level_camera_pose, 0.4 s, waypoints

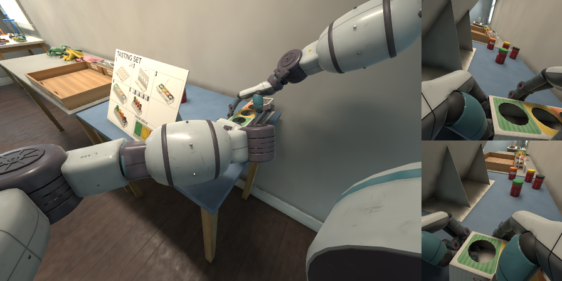R 134 366 527, -19 91 -37, -79 8 61, 93, tips 20 4 154, 31 118 156, 6 118 155. L 88 392 491, 32 67 67, 90 0 -43, 0, tips 27 -49 152, 26 -65 154, 9 -55 84. Base. Head -40 42. Camera 409, 0 67 74, 100 0 0
R534591382481591463421508561093t500500500i500500500m500500500 L522598373532567567590500457000t500500500i500500500m500500500 B500500500 E500500

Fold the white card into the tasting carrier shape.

R534594382472591469421496561072t501518500i499483501m500491500 L522602373536558573590500456000t494501500i499497501m500500503
